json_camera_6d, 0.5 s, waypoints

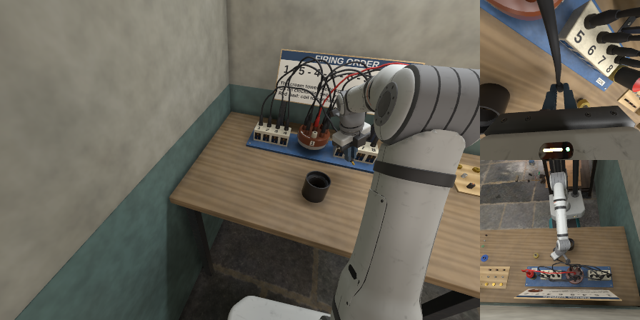R 395 -13 754, 31 70 64, 88 -46 7, 12. Base. Camera 599, 0 -73 -68
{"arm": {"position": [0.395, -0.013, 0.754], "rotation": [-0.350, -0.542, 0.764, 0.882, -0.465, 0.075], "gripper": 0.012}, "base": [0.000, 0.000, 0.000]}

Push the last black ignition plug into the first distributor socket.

{"arm": {"position": [0.327, -0.089, 0.764], "rotation": [-0.036, -0.899, 0.437, 0.978, -0.122, -0.169], "gripper": 0.000}, "base": [0.000, 0.000, 0.000]}
